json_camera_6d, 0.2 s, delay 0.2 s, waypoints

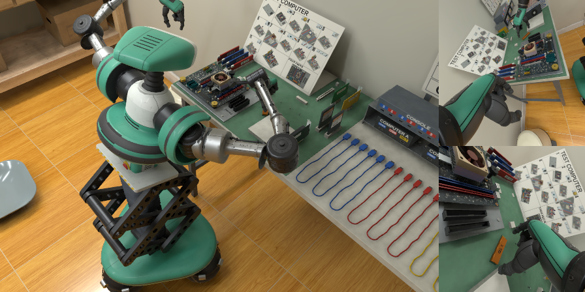R 186 -182 1602, 27 67 69, 17 -74 65, 57, tips 15 -2 125, 15 96 126, 7 44 74, -10 40 66, -21 39 60. L -194 -524 1751, 1 68 74, -94 -25 23, 28, tips 15 -17 124, 15 -77 126, 7 -43 74, -10 -40 66, -21 -39 59. Base. Camera 1964, -1 -67 -74
{"right": {"position": [0.186, -0.182, 1.602], "rotation": [-0.949, 0.056, 0.310, 0.170, -0.737, 0.654], "gripper": 0.057, "thumb": [0.015, -0.002, 0.125], "index": [0.015, 0.096, 0.126], "middle": [0.007, 0.044, 0.074], "ring": [-0.010, 0.040, 0.066], "little": [-0.021, 0.039, 0.060]}, "left": {"position": [-0.194, -0.524, 1.751], "rotation": [-0.341, 0.693, -0.635, -0.940, -0.247, 0.234], "gripper": 0.028, "thumb": [0.015, -0.017, 0.124], "index": [0.015, -0.077, 0.126], "middle": [0.007, -0.043, 0.074], "ring": [-0.010, -0.040, 0.066], "little": [-0.021, -0.039, 0.059]}, "base": [0.000, 0.000, 0.000]}

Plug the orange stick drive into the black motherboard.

{"right": {"position": [0.186, -0.174, 1.610], "rotation": [-0.948, 0.056, 0.313, 0.173, -0.735, 0.656], "gripper": 0.057, "thumb": [0.015, -0.002, 0.125], "index": [0.015, 0.096, 0.126], "middle": [0.007, 0.044, 0.074], "ring": [-0.010, 0.040, 0.066], "little": [-0.021, 0.039, 0.060]}, "left": {"position": [-0.194, -0.524, 1.751], "rotation": [-0.346, 0.693, -0.632, -0.938, -0.253, 0.237], "gripper": 0.028, "thumb": [0.015, -0.016, 0.124], "index": [0.015, -0.077, 0.126], "middle": [0.007, -0.043, 0.074], "ring": [-0.010, -0.040, 0.066], "little": [-0.022, -0.039, 0.059]}, "base": [0.000, 0.000, 0.000]}
